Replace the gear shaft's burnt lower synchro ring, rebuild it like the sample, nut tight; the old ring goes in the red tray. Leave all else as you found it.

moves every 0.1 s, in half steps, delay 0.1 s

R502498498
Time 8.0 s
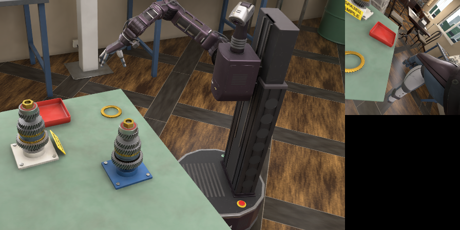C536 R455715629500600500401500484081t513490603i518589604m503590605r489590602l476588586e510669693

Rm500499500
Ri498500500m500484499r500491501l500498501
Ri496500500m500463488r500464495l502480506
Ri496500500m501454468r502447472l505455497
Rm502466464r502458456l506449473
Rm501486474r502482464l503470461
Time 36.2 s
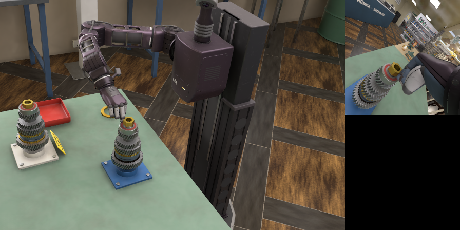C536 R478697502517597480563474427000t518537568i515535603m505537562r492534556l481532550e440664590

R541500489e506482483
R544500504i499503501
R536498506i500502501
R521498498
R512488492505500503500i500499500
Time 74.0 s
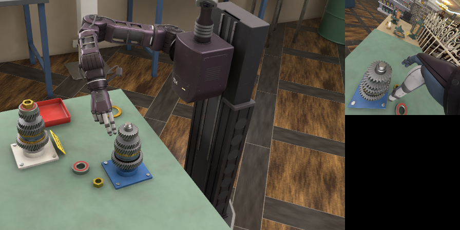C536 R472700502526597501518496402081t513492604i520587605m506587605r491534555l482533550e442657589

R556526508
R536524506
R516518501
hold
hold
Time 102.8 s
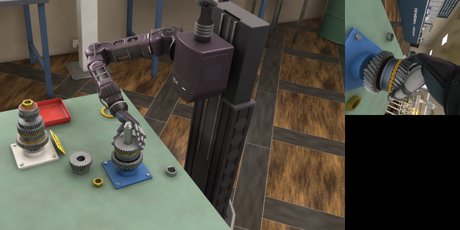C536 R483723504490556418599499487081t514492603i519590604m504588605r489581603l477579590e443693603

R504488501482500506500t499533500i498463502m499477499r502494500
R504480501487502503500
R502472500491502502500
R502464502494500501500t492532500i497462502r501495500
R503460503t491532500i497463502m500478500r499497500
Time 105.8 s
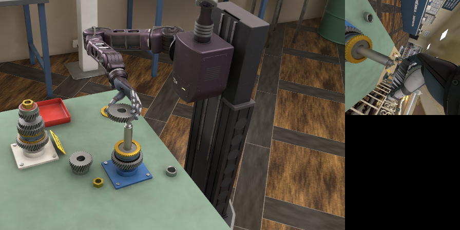C536 R478690504477544413597501475081t515492603i521589604m506588605r490577602l477579590e439677607

R441512497500538498500r500502500
R441526497502540500500
R441538497502538500500r500496500
R444554496502536500500
R444566494500536500500r500499500
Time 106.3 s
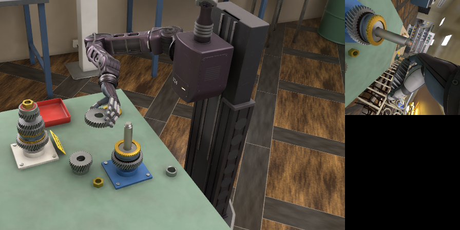C536 R458697503447546428581500441081t516492603i521589604m506588605r489576602l477579590e441685609

R450576495500534500500r500504500
R454582496502532500500
R468578497502524500500
R480578498500516502500t495532500r500494500
R492576500
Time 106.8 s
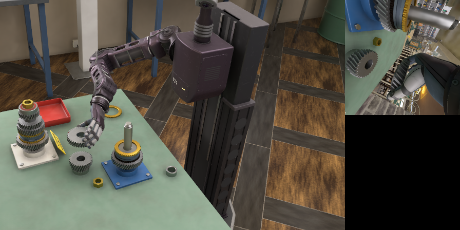C536 R444719502430547446562500421081t516492603i521589604m506588605r489578602l477579590e447703608

R502572500r500498500
R506556501t495532500r500505500
R506538499502500500500
R506516501
R506502501500500500500r500496500
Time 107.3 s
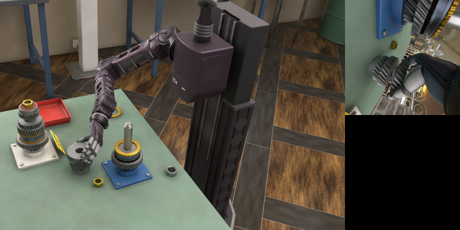C536 R443735502429546447560501420081t516492603i521589604m506588606r489578602l477579590e453713610

hold
hold
Rr500504500
hold
hold
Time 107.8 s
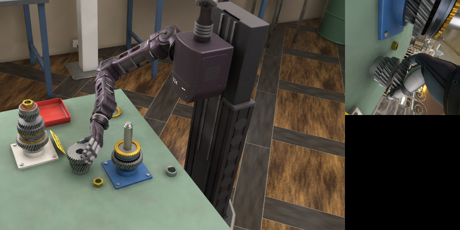C536 R444735503429546447560500420081t516492603i521589604m506588606r489576602l477579590e453713610

R504492501r500495500
hold
Rr500497500
Rr500504500
hold
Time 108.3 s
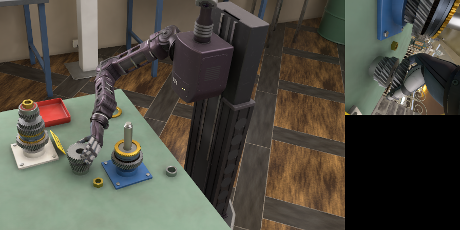C536 R444735503429546447560500420081t516492603i521589604m506588606r489573602l477579590e453713610

R504498501
R504502501r500497500
R504504501r500494500
R504506499r500498500
R504506499r500504500
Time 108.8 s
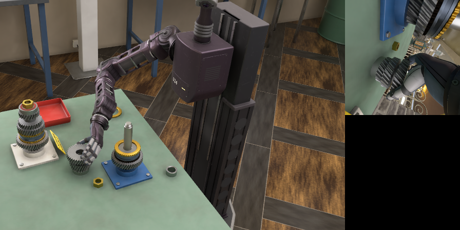C536 R444736503429546447560501420081t516492603i521589604m506588606r489573602l477579590e453714610

R504506501
R504510501
R504494501r500495500
hold
Rr500498500
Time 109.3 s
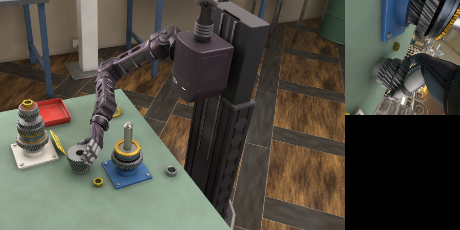C536 R444737503429547447560500420081t516492603i520589604m505588606r489575603l477579590e453714610

Rr500505500
hold
hold
R502498498t498516502i498479504m501491501r500499500
Rt499503500i499496501m500498500r500498500
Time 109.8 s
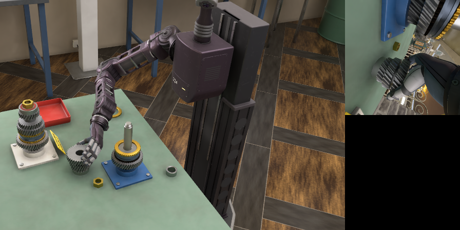C536 R444737503429547447560500420081t516492603i520589604m505588606r489578603l477579590e453714610

Rt500498500i500501499m500501500r500499500l500502499
Rt499497500i500504498m500503499r500503500l500503499
Rt499495498i499505497m499503497r500511500l500508496
Rt498485492i499519487m499517488r500526491l499523483
Rt500478481i498513490m498522483r500527487l498523480
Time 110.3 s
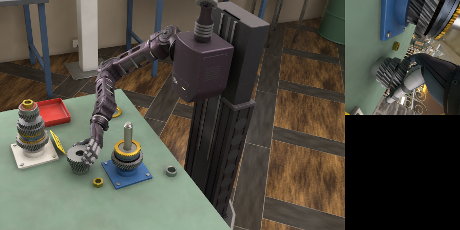C536 R444737503429546447560500420081t516484601i520596600m505593603r489585603l476586587e453714610

Rt498483485i498508494m499515489l498515485
Rt497494494i499504497
R502494500t497500499r500505496
R502474500m500500501
R504458499500500498500
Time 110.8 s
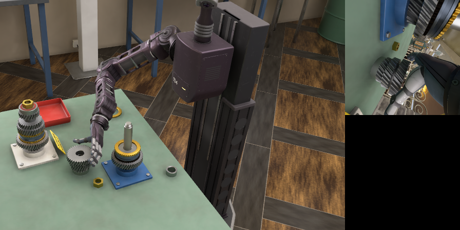C536 R444736503429546447560500420081t513468589i518610590m504611590r489610589l474606569e453714610

R508452500504502491500
R513458499508504481500
R517466498510504472500
R521476498511506468500
R521482498512506466500
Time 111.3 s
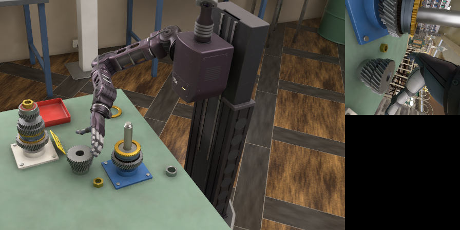C536 R446726503435558451558497419081t513469588i518610590m504611591r489611588l474606569e449706607

R521484496512506466500
R521486496512506466500
R521486498514506466500
R521486498514506464500
R521486496512506464500
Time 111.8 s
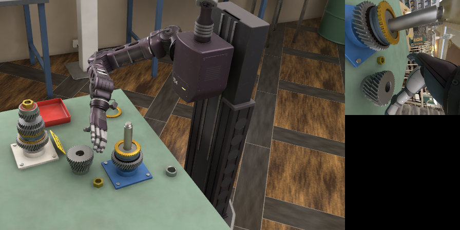C536 R453722503457583464550488414081t513469588i518610590m504611591r489611588l474606569e446701602

R519486496512506466500
R519486496512506466500
R519488496512506466500
R519488498512504466500
R521488498512506466500
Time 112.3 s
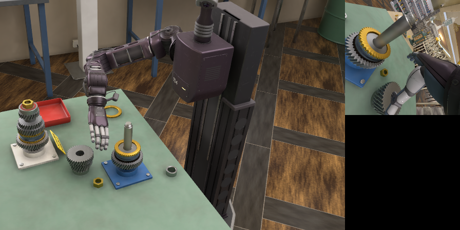C536 R458720503485596476540483410081t513469588i518610590m504611591r489611588l474606569e445698597

R521488498512506466500
R519488498514506466500
R519488498514506466500
R519490496512506466500
R519492496512506466500
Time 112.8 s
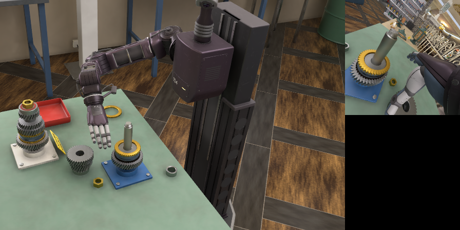C536 R464716503516598488530483406081t513469588i518610590m504611591r489611588l474606569e445697593

R519492498512506466500
R521490498512506466500
R521490498512506466500
R521492498512506466500
R521492498512506466500
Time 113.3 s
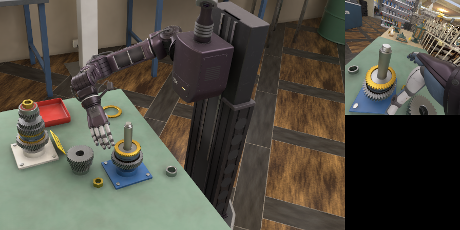C536 R469714503544590496520486403081t513469588i518610590m504611591r489611588l474606569e446699590

R521496498514506466500
R518502500511504470500
R515508499507504475500
R511518498506504483500e506512501
R508522500504502491500
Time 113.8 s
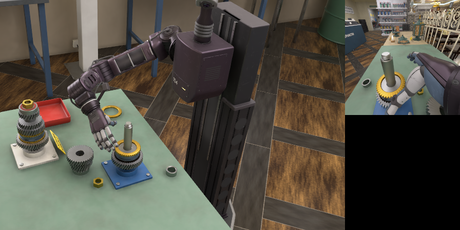C536 R475714503569573502512491401081t513469588i518610590m504611591r489611588l474606569e449703588

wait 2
R502500498
hold
Rt500500501
Rt500503504i500496504m500497502r500496503l500500501
Rt501509509i501488510m500492507r500469510l501488511
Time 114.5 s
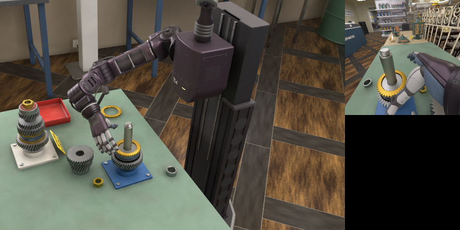C536 R475716503571571502511492401081t513469589i518610590m504611591r489611588l474606569e449704589

Rt501515511i502483512m501486510r501435496l504457519
Rt501515510i501484510m501486510r502433470l507434499
Rt501511506r502459462l506444469
Rt500507503i500495502m501491504l502472464
Rt499503501r501498489l502495479
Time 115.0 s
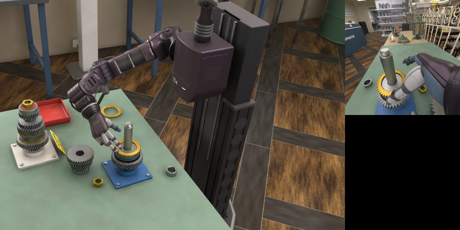C536 R475716503571571502511492401081t514486602i520591603m505595603r491536567l481538572e449704589

Rr500500495
R504506499t499501500r500500497l501500497
R510520500
R518532500
R524530501
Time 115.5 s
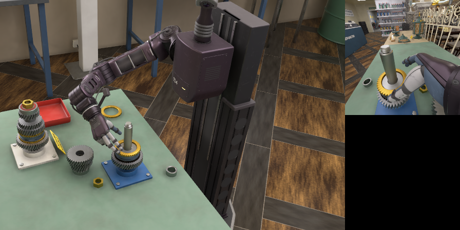C536 R477719503571571502511492401081t513490603i520589604m506589605r492534556l482533550e450705589

R526524502
R526514502
R524506501
R514502501
hold
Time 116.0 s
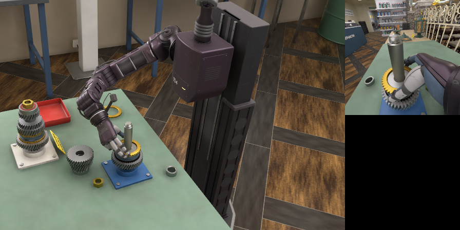C536 R483724504571571502511492401081t513489603i520589604m505590605r492534556l482533550e452709590

Rt500505501i500496501
Rt500510501i500492501
Rt500505502
Rt500503501i500495500
Rt500507501i500499500m500497501
Rt500516502i500497501m500493501r500500498l500500499
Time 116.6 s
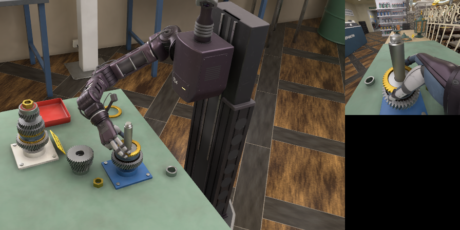C536 R482724504570571502511492401081t513492604i520581605m505591605r492534556l482533550e452709591

Rt500523502i500494502m500489502l500500498
Rt501525501i500492501m500488501r500500497
Rm500487501l501500498
R504502499502500500500t500523501r500500498l501500498
R502502500504500501500i499499500m501485501r500500498
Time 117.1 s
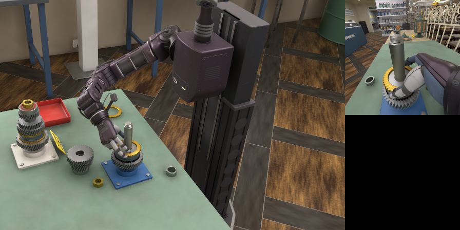C536 R482724504570571502511492401075t513496604i520574607m505591605r492534553l482533548e452709591

R502502500r500500498l500500498
R502502502504500499500
R502500502t501521501m500484502r500500498l500500498
R502500500
hold
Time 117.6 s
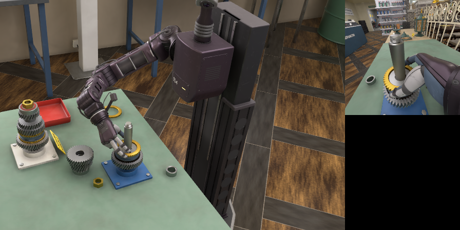C536 R482724505571571504511494401074t512497604i520575606m505593604r492534551l482533545e451709591

Rt501519501i499497500m501482502r500501498l500501499
R502500498
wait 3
R502500498
Rt501518501r500501499l500501499
R502502498
hold
hold
R502496498
R502492500
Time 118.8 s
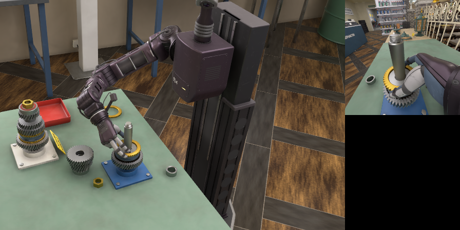C536 R482724505571571504511494401073t513497605i519572606m506593604r492535547l482535543e451709591

R502484500
R502476498
R502458498
R502436498
R502416500
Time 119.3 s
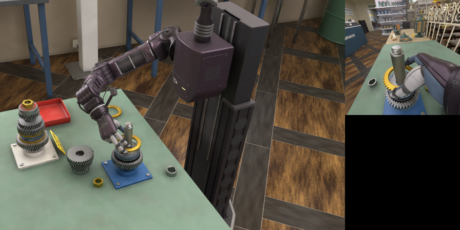C536 R482717505571571504511495401073t513497605i519572606m505593604r492535547l482535543e450706590

R504400501
R504394501e474430488
R503400505500498500500e472420496
R503424525500492500500e479440512
R504456548500486500500e483458531
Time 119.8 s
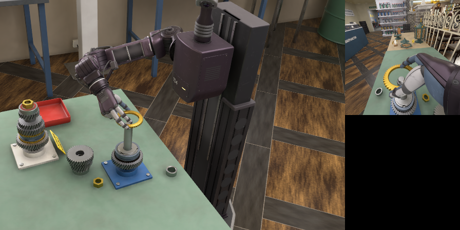C536 R482691506570571505512495401073t513497605i519572606m505593604r492535547l482535543e444691587

R504498568500480500500e486480554
R503532582500478500500e492502566
R503550589500476500500e496510573
R505554589500474500500e501510572
R506556587502474500500e502498568
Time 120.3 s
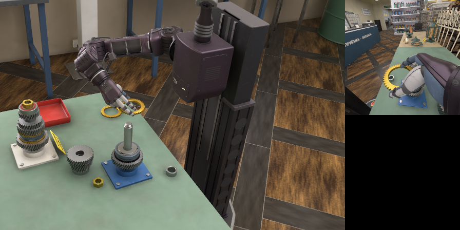C536 R482696527568571518531495405073t513497605i519572606m505593604r492535547l482535543e441686602

R506558585502474500500e504496566
R504562583500476500500e507498561
R503566579500476500500e508498555
R503566570502478500500e510504547
R504564558502482500500e509506533
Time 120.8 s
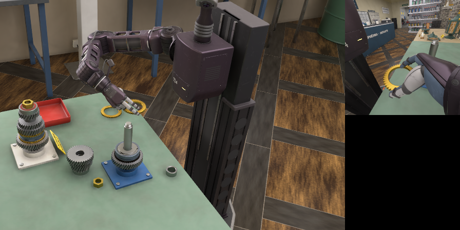C536 R483713550562571533551495414073t513497605i519572606m505593604r492535547l482535543e442686619

R503568544500488500500e509510524
R501570533500490500500e509516516
R502572519t500517501m500481502r500501499e509526506
R502576509e509530498
R502578502500498502500
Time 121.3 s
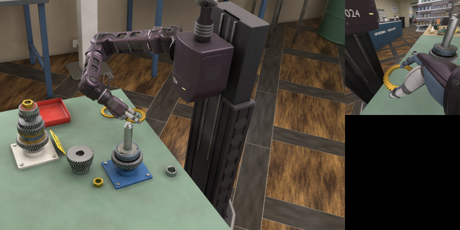C536 R483732560559571539559495419073t513497605i519572606m505593604r492536547l482535543e445690625

R500574500
R500564498
R500550498
R502534498
R502520498
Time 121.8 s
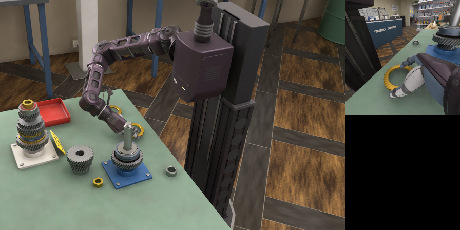C536 R483749560559571539559495420073t513497605i519572606m505592605r492536547l482535543e447699622

hold
Rt499518501m500484502
R502502500
hold
Rt498513501m500488502
Rt499504501m500496501
Rt500499500i500501500m500499500
Rt500497500i500504500m500499500
Rt500496499
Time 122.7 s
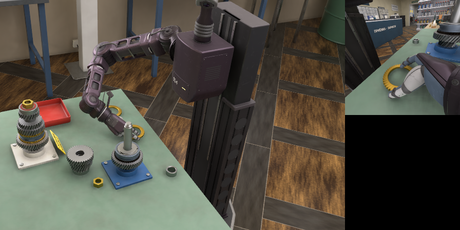C536 R483751560559571539559495420075t515496605i519572606m506593604r492536547l482535543e447700622

Rt498494499i500513499m499497501r500499503l500500502
Rt498494498i500516498m499496501l500499503
Rt498497499i500517496m499494501r500498506l501498505
Ri500516495m499490502r500499503l500499503
Ri501504499m499492502l500500503
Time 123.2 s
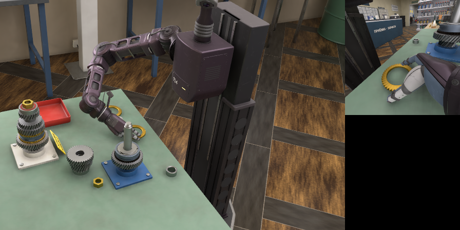C536 R483751560559571539559495420081t513489603i519586605m506594604r492535550l482534546e448700622

R498498498i501501500m498492502r500500502
R486494491i500498501
R479480483m498494501l500500501
R485452482502502502500r500500502l501499501
R491430477501506504500m500502499e485460503
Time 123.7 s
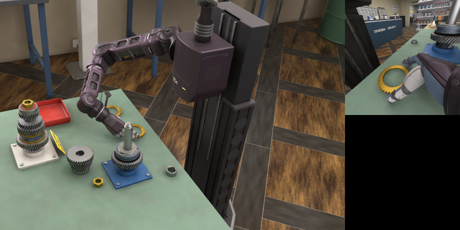C536 R480749558559571539559495420081t513489603i520589604m504586606r492534554l482533549e447700620

R489422459498516510500m501505499
R483424437497524514500
R479430426497528516500
R478434422494528517500
R477442419494530517500
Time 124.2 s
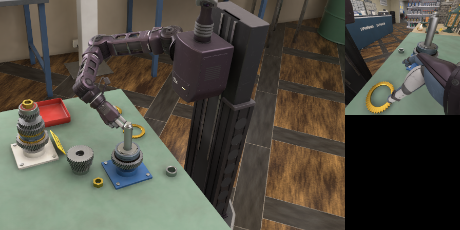C536 R476730545557577528546499411081t513489603i520589604m505589605r492534555l482533550e443689617

R477450417496532518500e486456462
R477464417496532518500
R477478417494530519500
R477492417494530519500
R479500418494530519500
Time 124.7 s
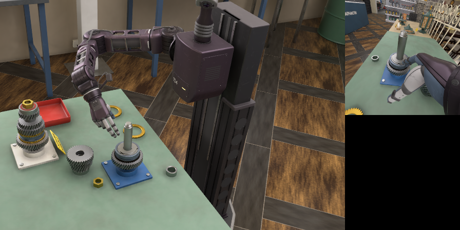C536 R469718522548587510520500402081t513489603i520589604m505589605r492534555l482533550e440680607

R489508426496528518500
R508516442497522514500
R537526463496514507500
R561532485497506503500e503500476
R569534495500502502500
